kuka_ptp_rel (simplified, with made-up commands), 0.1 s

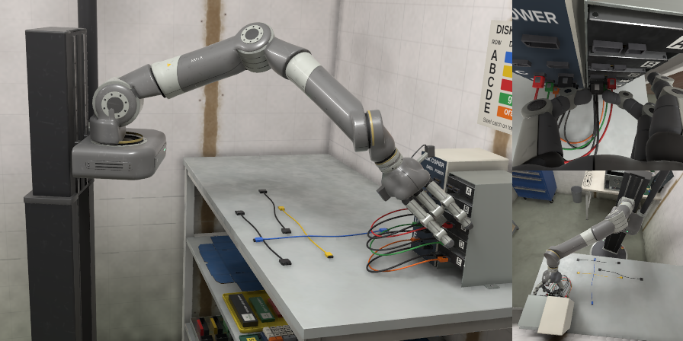R joints -4 63 -50 75 79 60 -20, 848 -240 135, 65 11 -76, 25 -96 8, 16, tips 0 -22 158, 30 94 176, 0 18 161, -30 105 172. Torso joints 773. Base. Camera 432 -1663 613, 0 97 -26, 100 2 5

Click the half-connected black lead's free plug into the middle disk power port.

PTP_REL {A1 -0.18, A2 -0.03, A3 -0.10, A4 0.09, A5 0.09, A6 -0.21, A7 0.33}
GRIP(1.6)
